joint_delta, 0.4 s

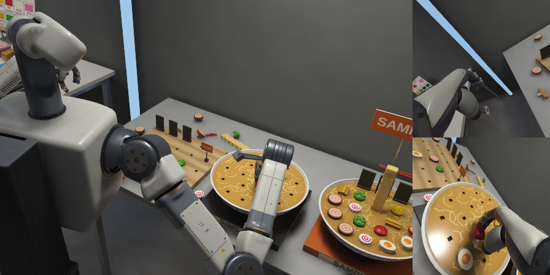R joints -28 45 51 124 72 -85 -14, 351 -475 125, 0 0 -100, 97 23 0, 28, tips 15 25 124, 24 68 125, 6 68 125, -10 42 56, -22 42 51. L joints 39 56 -19 114 50 -79 27, 579 326 229, 20 -2 -98, -97 9 -21, 47, tips 15 -16 124, 23 -77 125, 6 -78 125, -10 -40 66, -21 -39 59. Torso joints 696. Base. Camera -545 -528 888, 80 21 -56, 28 -96 3

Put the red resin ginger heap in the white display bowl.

R498496496496498505492485t502522493i498488497m500488496r500500500l501499501 L500500500500500500500499t500500500i501499500m500500500r500500500l500500499 B500500500
